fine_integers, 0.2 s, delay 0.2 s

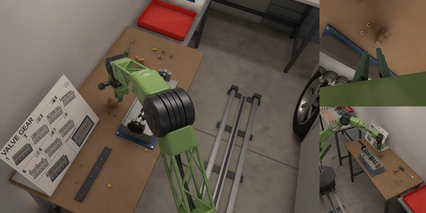R 994 38 82, 0 0 -100, 98 21 0, 20. Base. Camera 194 300 1205, 50 -31 -81, -40 -91 11
99433,3832,8206,19758,24364,-32,1984,0,0,0

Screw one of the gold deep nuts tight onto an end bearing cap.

98484,9067,4701,17259,26267,37,1984,-4,4,0
